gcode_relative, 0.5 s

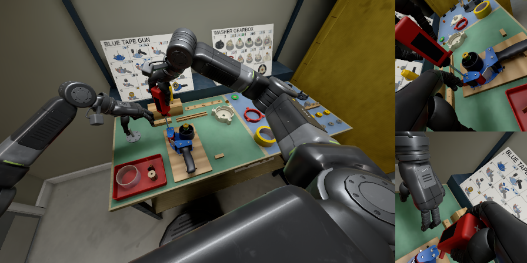R 508 -61 247, -5 6 -100, 87 49 -1, 35, tips 12 20 124, 22 70 125, 9 71 125, -11 44 56, -22 42 51. L 488 52 156, 0 0 -100, -19 98 0, 84, tips 15 3 125, 24 -97 126, 6 -97 125, -10 -40 66, -21 -39 60. Base. Head -22 51. Camera 68 -29 578, 58 -24 -78, -38 -93 0

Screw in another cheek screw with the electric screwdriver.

T1 G91 G1 X-0.8 Y-0.1 Z-9.3 A0.0 B0.0 C0.0 S20.1
T1 M100 (middle) -1.0 -1.3 -1.0
T2 G91 G1 X0.0 Y0.0 Z0.0 A0.0 B0.0 C0.0 S84.5
